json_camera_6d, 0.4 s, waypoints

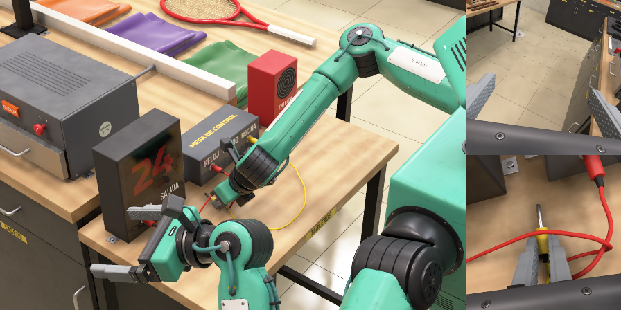R -30 112 1796, -40 42 81, 69 -44 57, 13. L -171 130 1124, -88 3 47, 35 -64 69, 110. Base. Camera 2040, -2 -80 -60
{"right": {"position": [-0.030, 0.112, 1.796], "rotation": [-0.599, -0.793, 0.109, 0.691, -0.444, 0.570], "gripper": 0.013}, "left": {"position": [-0.171, 0.130, 1.124], "rotation": [-0.324, -0.767, -0.554, 0.346, -0.641, 0.685], "gripper": 0.110}, "base": [0.000, 0.000, 0.000]}

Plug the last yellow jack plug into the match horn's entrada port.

{"right": {"position": [0.003, 0.113, 1.724], "rotation": [-0.600, -0.793, 0.109, 0.690, -0.443, 0.572], "gripper": 0.000}, "left": {"position": [-0.172, 0.130, 1.124], "rotation": [-0.324, -0.767, -0.554, 0.346, -0.641, 0.685], "gripper": 0.110}, "base": [0.000, 0.000, 0.000]}
